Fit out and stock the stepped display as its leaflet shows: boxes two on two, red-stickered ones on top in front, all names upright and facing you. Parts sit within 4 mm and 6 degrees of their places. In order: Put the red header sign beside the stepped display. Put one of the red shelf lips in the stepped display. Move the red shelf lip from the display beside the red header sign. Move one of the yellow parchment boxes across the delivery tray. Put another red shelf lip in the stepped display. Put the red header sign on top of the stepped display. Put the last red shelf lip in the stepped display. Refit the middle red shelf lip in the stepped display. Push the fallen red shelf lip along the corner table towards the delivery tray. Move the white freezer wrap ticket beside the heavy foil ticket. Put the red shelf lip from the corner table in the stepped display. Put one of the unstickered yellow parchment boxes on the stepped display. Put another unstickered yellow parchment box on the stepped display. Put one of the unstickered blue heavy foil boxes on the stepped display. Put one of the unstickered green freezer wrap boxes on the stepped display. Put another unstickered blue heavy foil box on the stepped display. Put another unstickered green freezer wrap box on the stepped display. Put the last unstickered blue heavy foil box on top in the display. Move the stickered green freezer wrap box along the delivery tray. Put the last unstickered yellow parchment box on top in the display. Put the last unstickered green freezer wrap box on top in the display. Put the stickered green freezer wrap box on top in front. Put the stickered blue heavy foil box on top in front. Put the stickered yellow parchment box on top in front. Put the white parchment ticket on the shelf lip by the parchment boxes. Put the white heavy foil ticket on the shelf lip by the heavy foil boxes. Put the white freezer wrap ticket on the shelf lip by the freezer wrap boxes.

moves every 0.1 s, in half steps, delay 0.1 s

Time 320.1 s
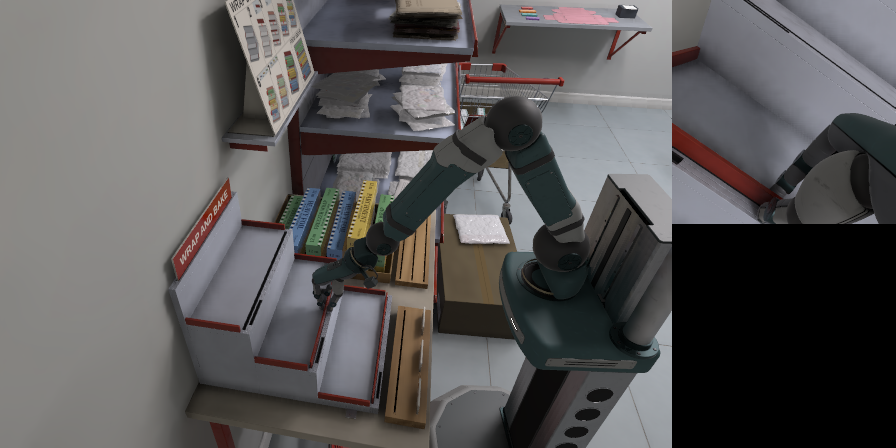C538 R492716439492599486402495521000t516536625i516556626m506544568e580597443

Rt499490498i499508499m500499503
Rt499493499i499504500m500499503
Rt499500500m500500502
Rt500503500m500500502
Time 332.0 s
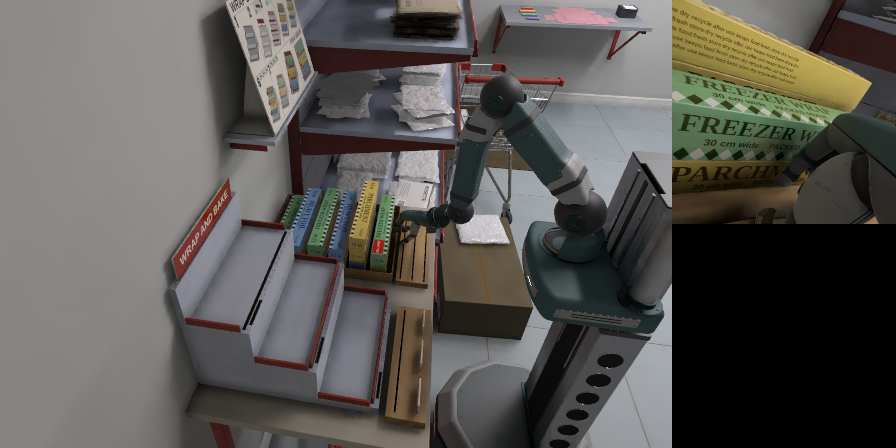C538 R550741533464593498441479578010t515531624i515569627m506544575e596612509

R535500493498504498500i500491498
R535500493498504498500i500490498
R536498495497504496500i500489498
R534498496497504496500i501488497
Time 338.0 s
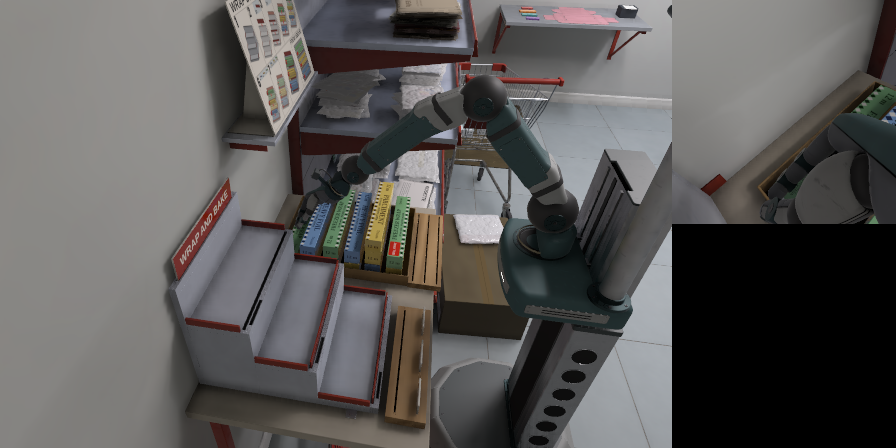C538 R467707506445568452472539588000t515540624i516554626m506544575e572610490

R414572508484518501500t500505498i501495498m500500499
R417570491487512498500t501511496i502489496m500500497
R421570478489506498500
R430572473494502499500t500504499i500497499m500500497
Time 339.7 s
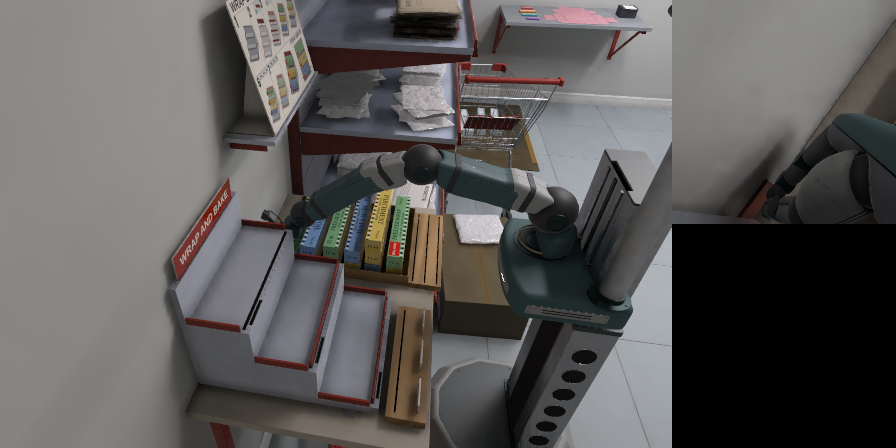C538 R436740500442563449482551584000t515541624i517553625m507544568e549649489

R492516500
R492512500
R492506500
R494502501
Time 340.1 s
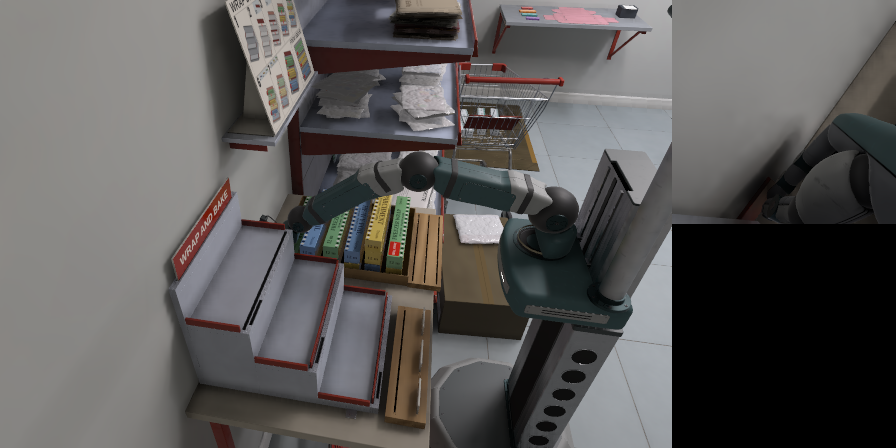C538 R434743500441563449482551584000t515541624i517553625m507544568e548653489

R498500509
R499498518t501502499
R503498526502500502500i501498500
R504498532504498501500
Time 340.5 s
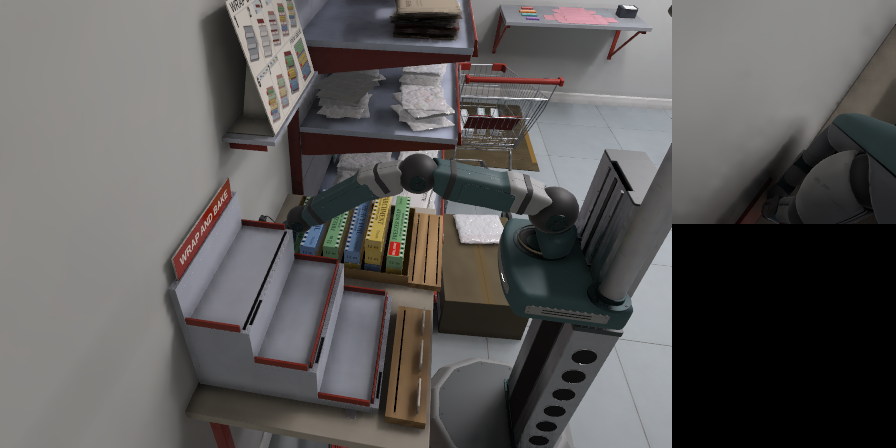C538 R434743502442563449482551584000t515540624i517552625m507544568e548653491

R505498536506498499500
R503498536i500499499
R502498530504500499500
R501498526
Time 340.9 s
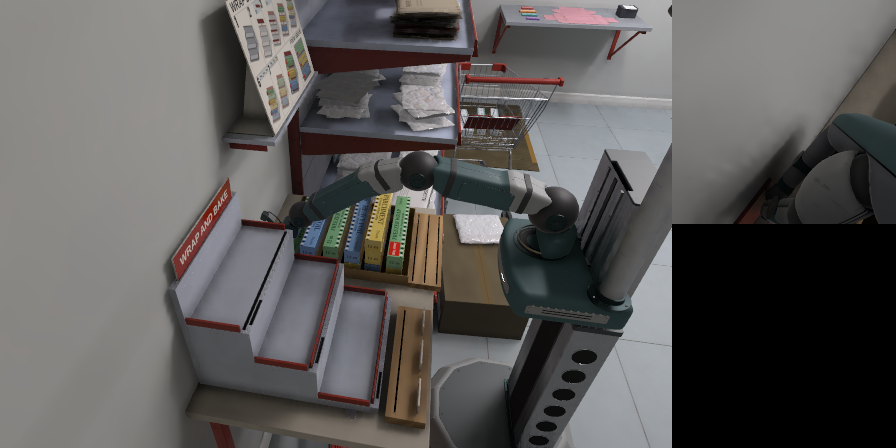C538 R436743508442565451482549586000t515540624i517551625m507544568e549653493

R501498516
R500500508
hold
Ri501500500
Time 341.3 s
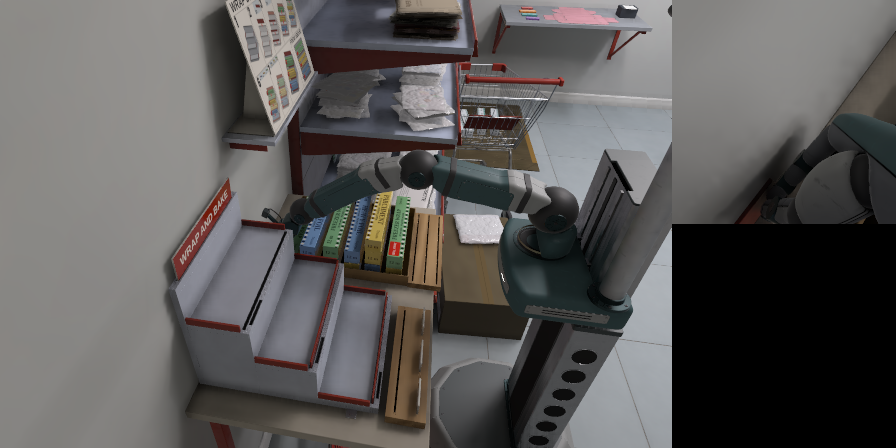C538 R436743511443566451482548586000t515540624i517552625m507544568e549653494

R499498504502498500500
R500498510
R500498520502500502500
R502498532504500501500
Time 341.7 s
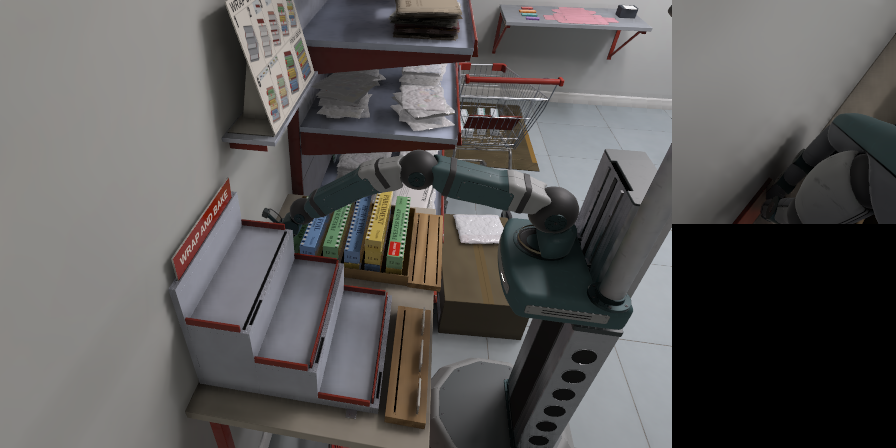C538 R436743512443567451481547586000t515540624i518552625m507544568e549653495

R503498540504500501500
R505498546506500501500t500502498
R505498550506500501500
R506498554506500501500
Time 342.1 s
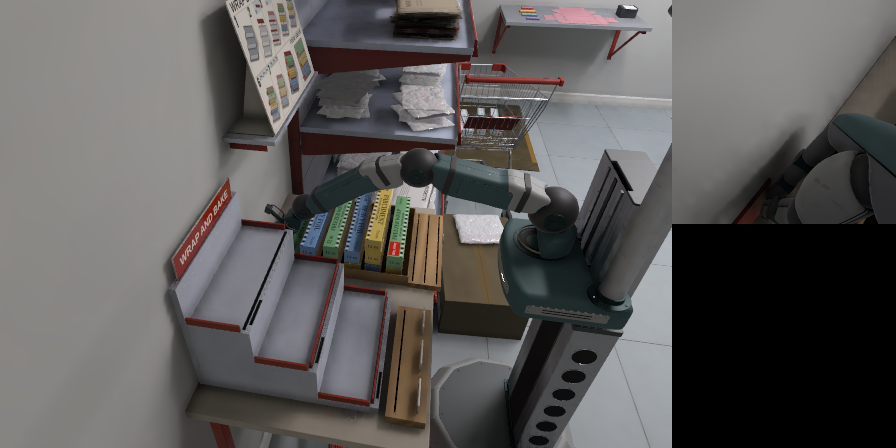C538 R438743520443568454481544588000t515540624i518551624m507544568e550654498

R506498556506500501500t500503499
R506498554506498501500
R508498553506500501500
R508498553506500501500
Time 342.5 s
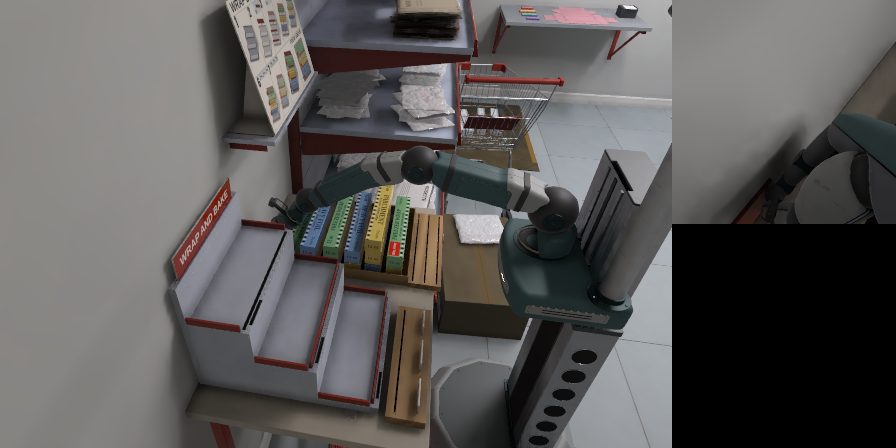C538 R440743530444570456481540590000t515539623i518550624m507544568e551655503

R508500555506500501500
R508500555506502501500
R508498553
R506498554506502501500
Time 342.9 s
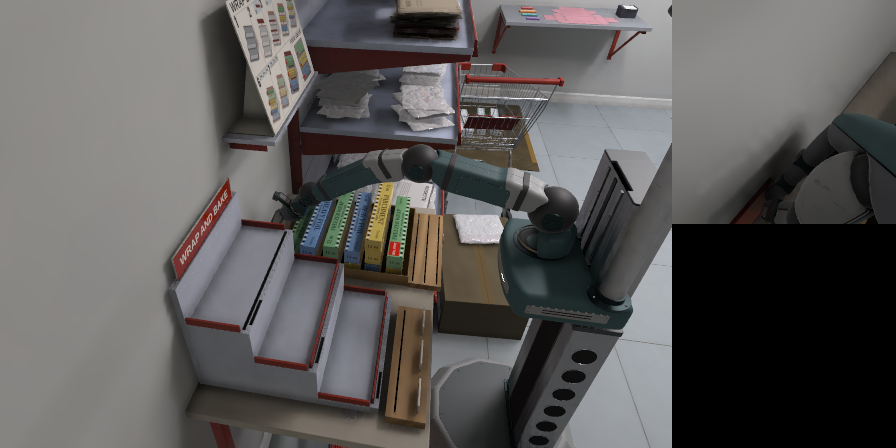C538 R442743541443572459481537591000t515539623i518551624m507544568e553656507

R506498554
R508498555506500501500
R508498553506500501500t500503499i500502501
R508498553506502501500
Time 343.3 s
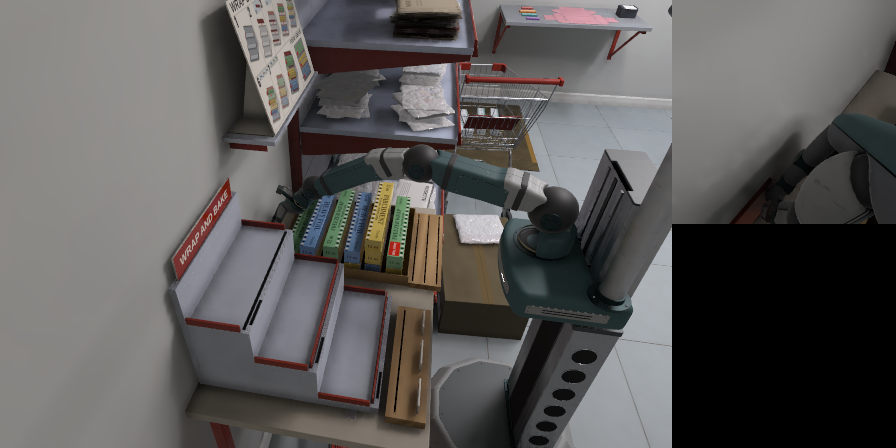C538 R444743551443573463482533593000t515539623i518551624m507544568e554659511

R506498554506502501500
R506500554
R506500554506502499500
R505498548
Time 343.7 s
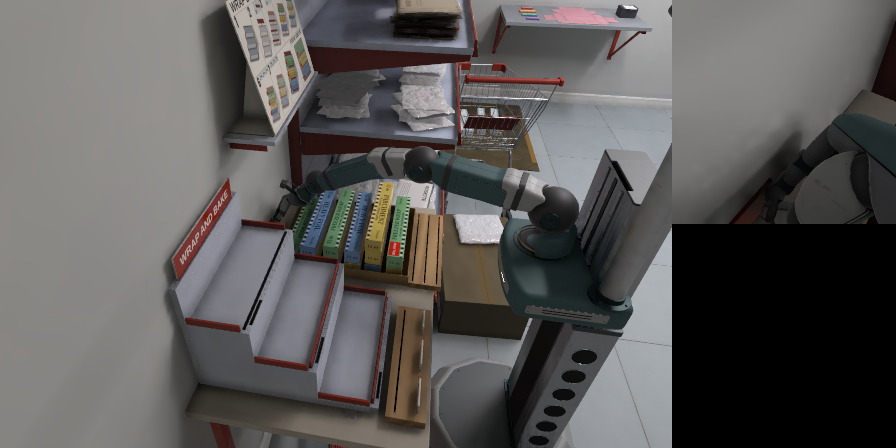C538 R446743561443575466483530594000t515539623i518550624m507544568e555663515

R506498542504502501500
R504498534504502501500
R501500526t500503499
R499500516
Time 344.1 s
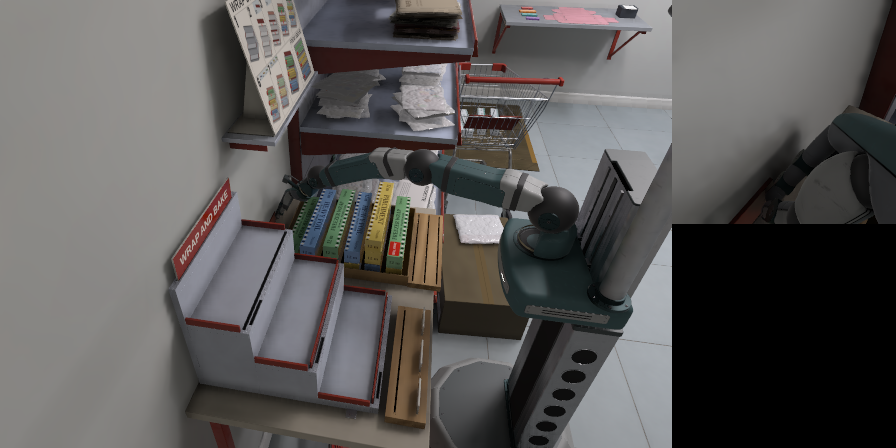C538 R447743569443576468483528595000t515539623i518551625m507544568e556667518

hold
hold
hold
R497498505
R498498509
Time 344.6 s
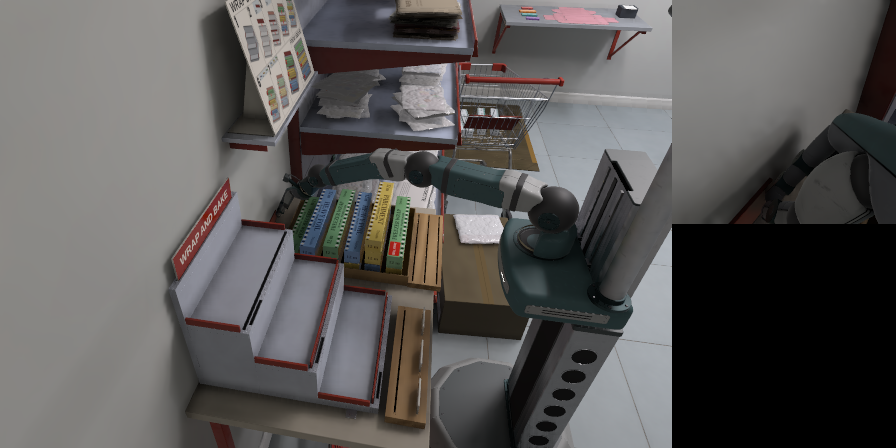C538 R447743570443576468484527595000t514539623i518550624m507544568e557668518

R498498511
R500498510t501502499i500503501
R503498506
R507498503
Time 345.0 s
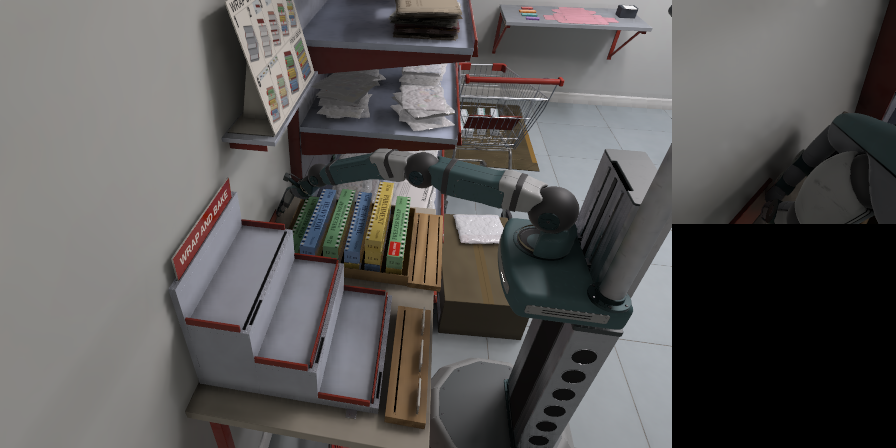C538 R447743572443576469484527595000t515539623i518551625m507544568e557668519

R511498502500502502500
R513498504t501507498i501495498
R511498502t501513496i502488495m500500498
Rt499496501i499501501m500499506
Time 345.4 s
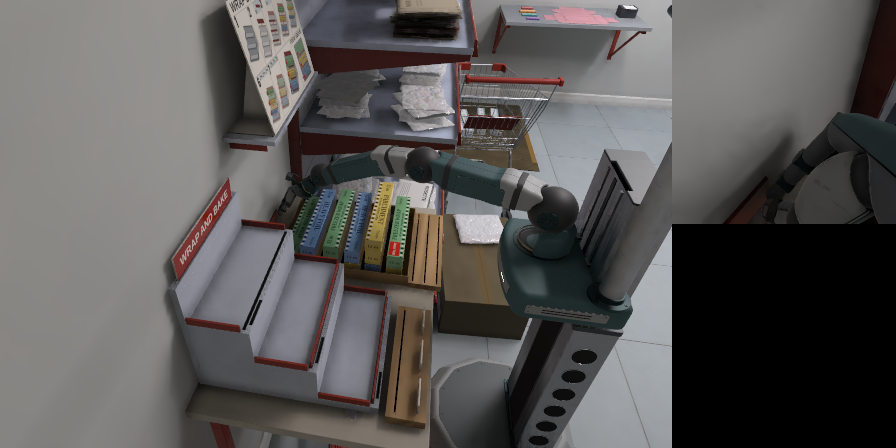C538 R449743572442576469485527595000t515542622i518552625m507544568e557663519

R500498500
Rt500496501i498502501
Rt501491501i499506501
R500498502504496497500t501491501i499510500
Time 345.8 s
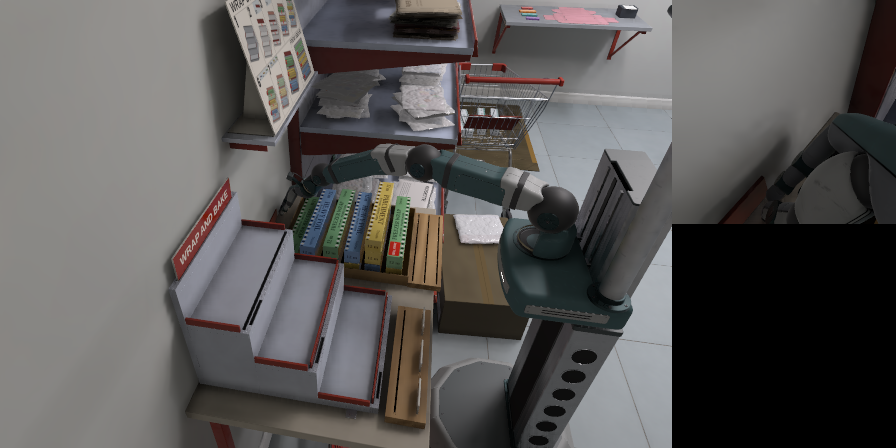C538 R450743572442576469485527595000t514538623i517554626m507543574e557663519

R501496504507492497500t500494500
R500496508509490496500t500498500i499505499
R500498510510492498500
R498502509506494499500
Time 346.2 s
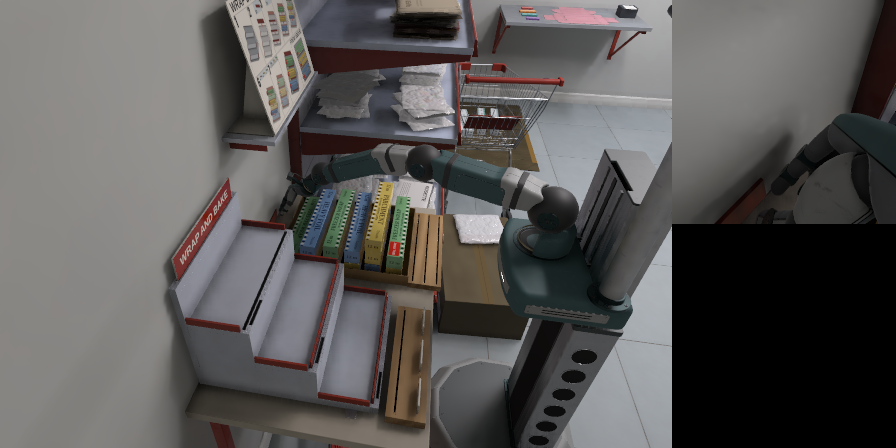C538 R450742573445578470480522595008t515530624i516563626m507543574e558664520

R497500505t500501500
R496500503
hold
hold
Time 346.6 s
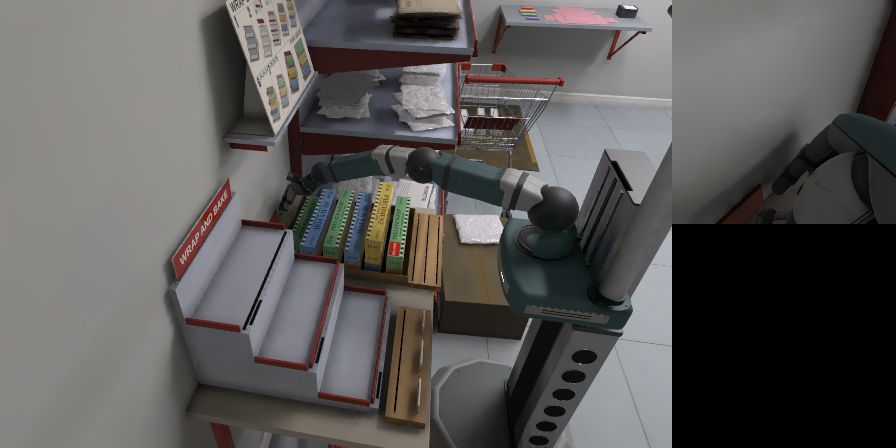C538 R449742574446579471478521595007t515531624i516563626m507543574e558666520

hold
R498500498
R493500497
R491502498
R492500500
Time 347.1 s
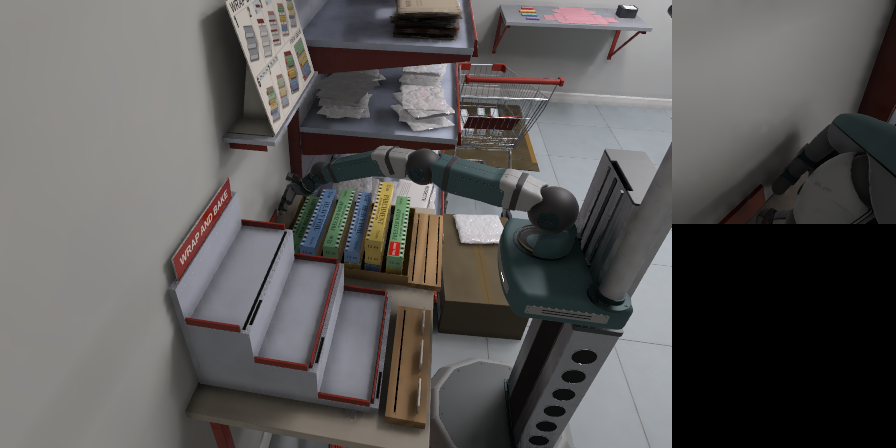C538 R448743574446579470478521595007t515531624i516563626m507543574e557668519

R495502497
R497500494500498500500
R498500490
R498500490
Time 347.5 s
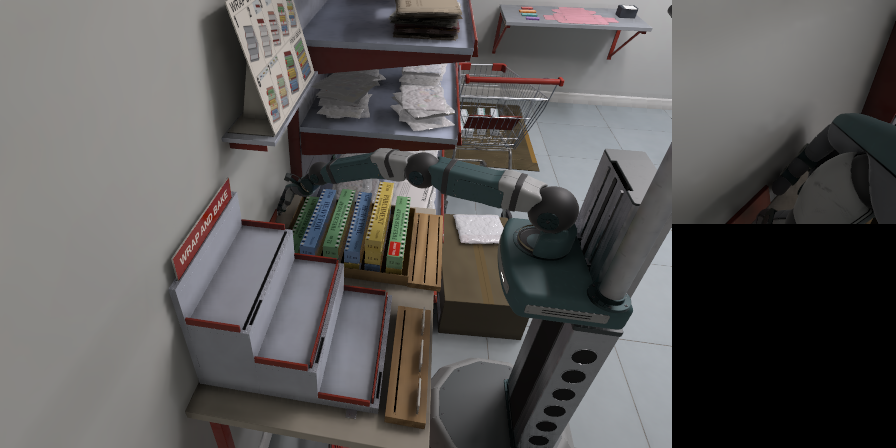C538 R448743573447579470477521595007t515531624i516563626m507543574e557668519

R500500492i500499500
R503500493
R505500493
R507498493i500501500
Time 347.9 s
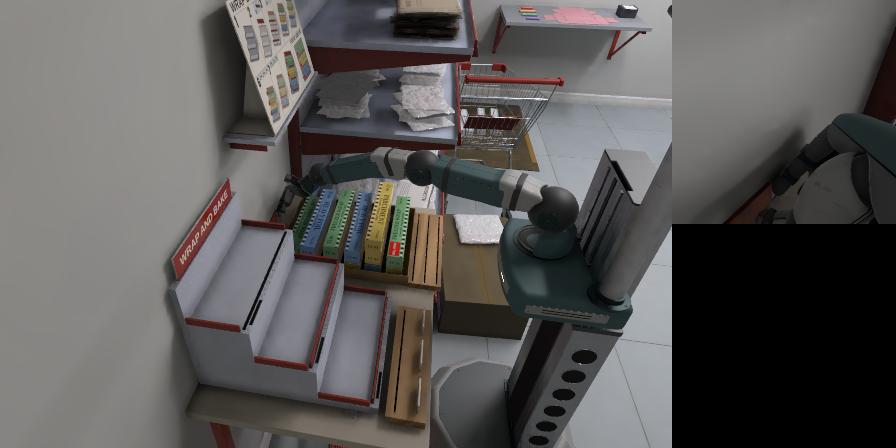C538 R448743572447579470477521595007t515531624i516562626m507543574e557666519

R511500492
R511500494
hold
hold
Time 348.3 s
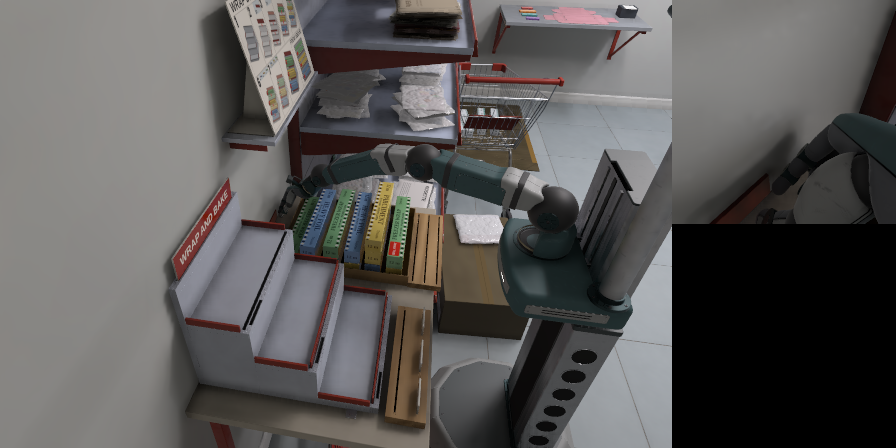C538 R450743570446579470477521595007t515531624i516563626m507543574e557661518

R500500500
hold
hold
R499502506
R498506511
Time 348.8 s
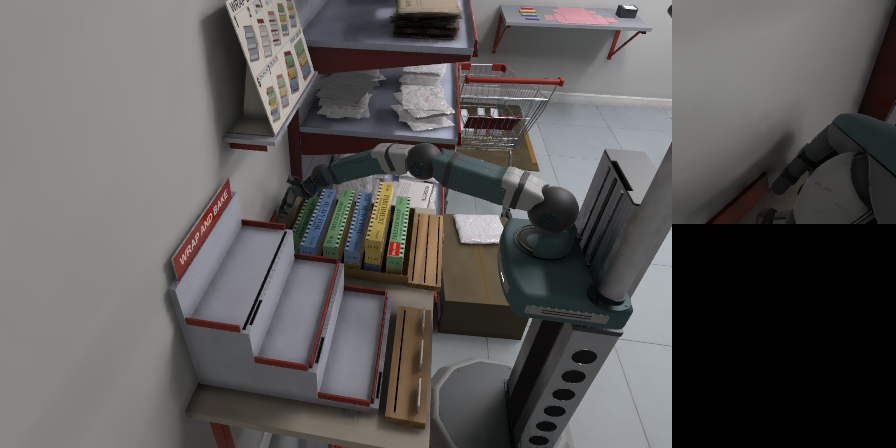C538 R450743571446579470477521595007t515531624i516563626m507543574e557662519

R494512513
R490514510
R489508506
R490504502
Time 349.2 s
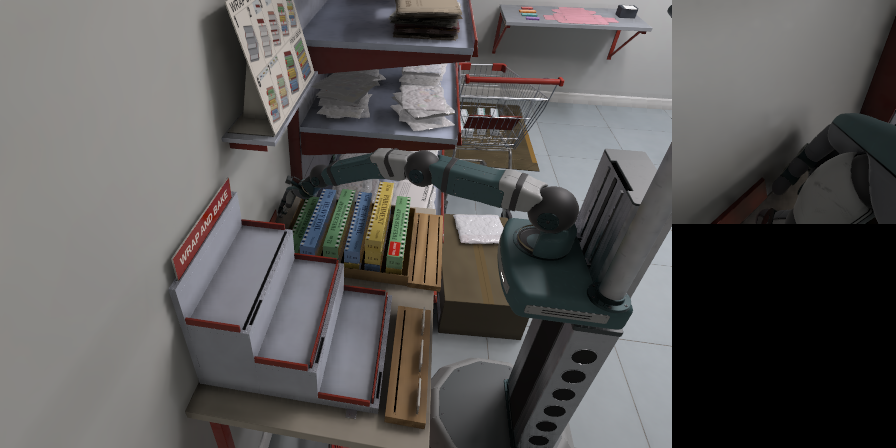C538 R448745573447579470477521595007t515531624i516563626m507543574e557669519

R494502499
R497502496
R497502493
R497500493
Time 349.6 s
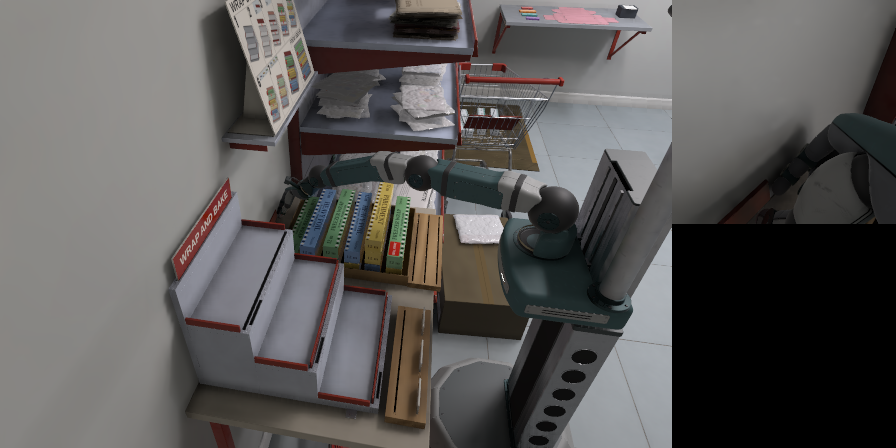C538 R447745572447579470477521595007t515531624i516563625m507543574e557671519

R499500492i499500500
R500500492500498500500
R500500492i500499500
R501498494
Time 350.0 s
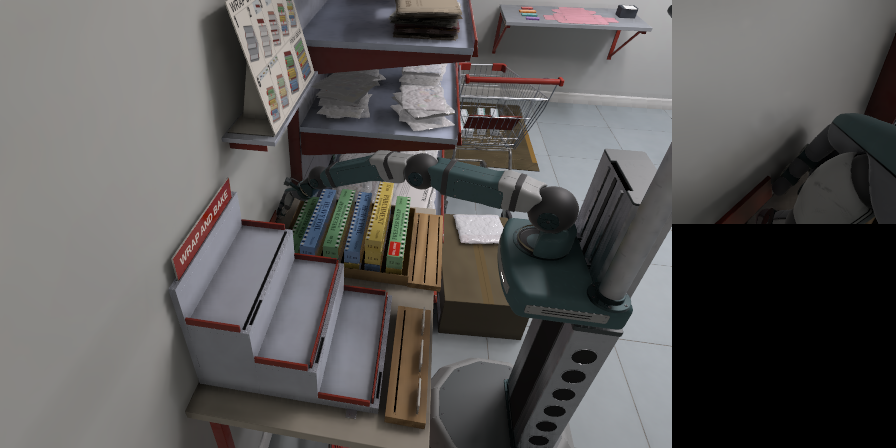C538 R447745571447579469476521595007t515531624i515563626m507543574e557669518

R503500493i500501500
R502500491i500501500
R502500491
R503500493
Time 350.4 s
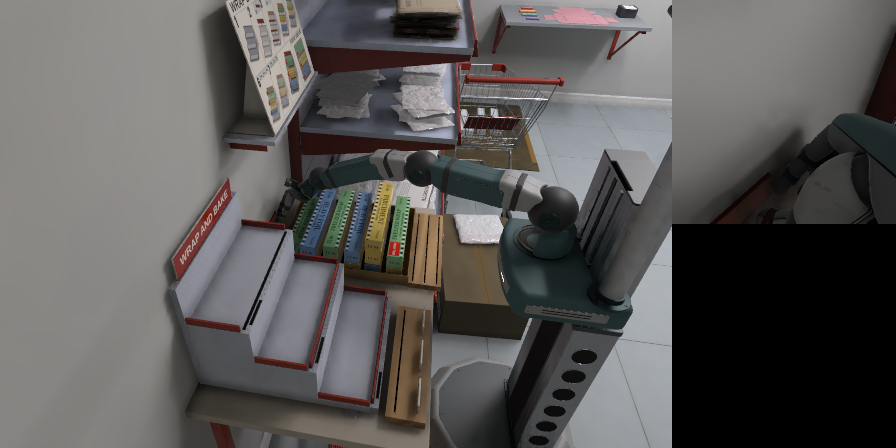C538 R448745569447579469476521595007t515531624i515563626m507543574e556666518

hold
hold
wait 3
R501496494500498500500
R500494490
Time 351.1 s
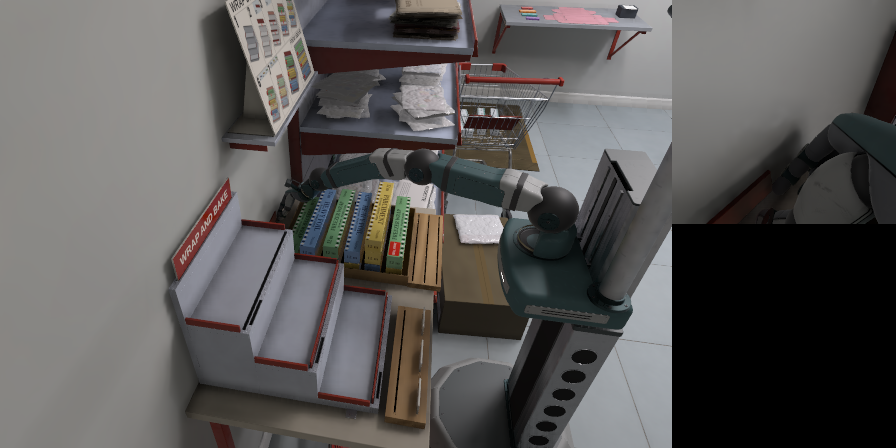C538 R448745569447579469476521595007t515531624i515563626m507543574e556665518

R500492488
R497492493500498500500
R493494495
R494498499
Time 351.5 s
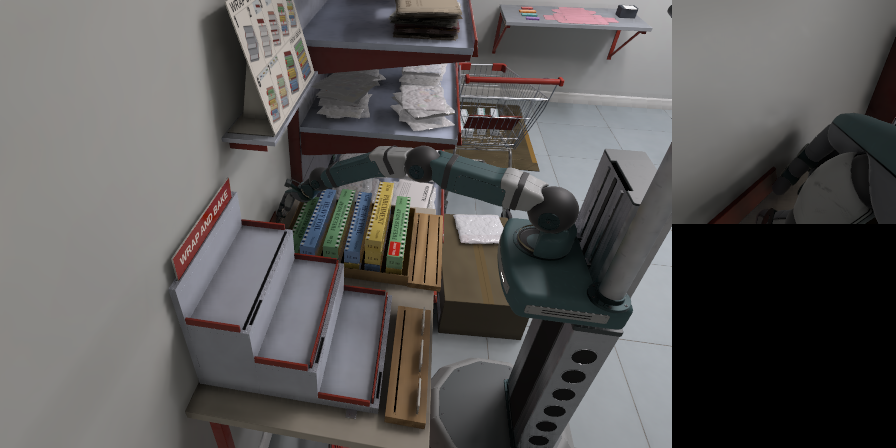C538 R448744567447579469475521595007t515531624i515563626m507543574e556663517

R496498503
R497498507
R500498512500502500500i500501500
R501498516
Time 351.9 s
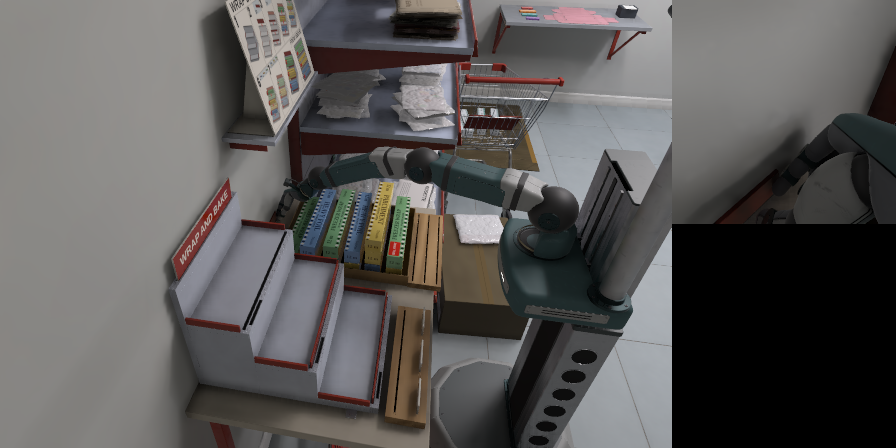C538 R447744568448579469475521595006t515531624i515561625m507543574e556665517

R501500518500502502500
R501500518500502502500i500502501
R501500516500502500500
R501498516500502500500
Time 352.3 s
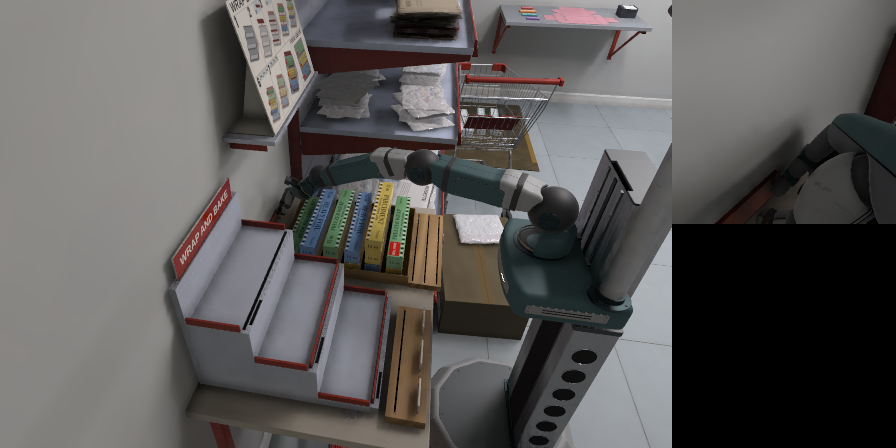C538 R448744571447579469477521595006t515531624i516561625m507543574e557667519

R504500509500502502500i500503501
R505500505498504502500
R507502505493510505500i499503501
R507504507487518507500
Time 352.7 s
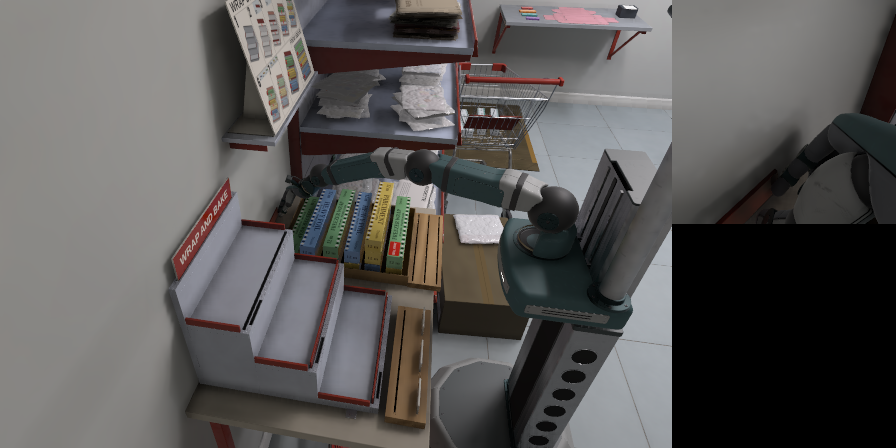C538 R449744573445578470479522595007t515531624i516563626m507543574e557666519

R507504513485520507500
R503504518485522507500i500499499
R499504518485520507500
R497504515487518507500
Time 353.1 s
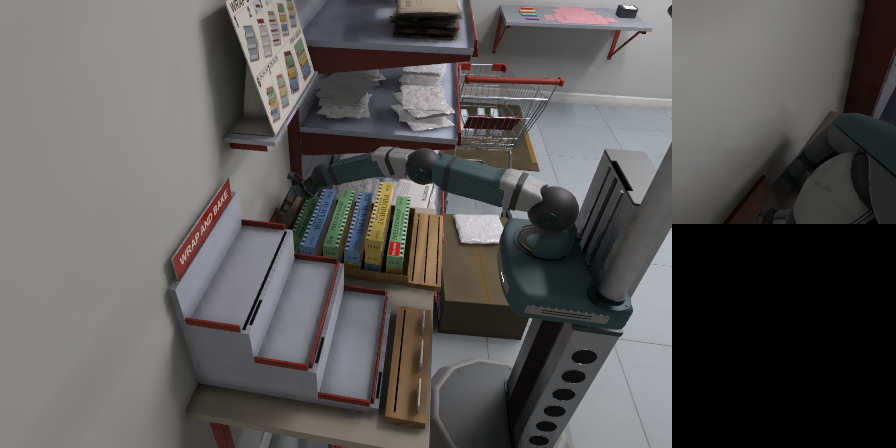C538 R449744575437572471492531595007t515531624i515563626m507543574e558668520

R496504509491514504500
R495502505493508503500
R496502503496504503500
hold
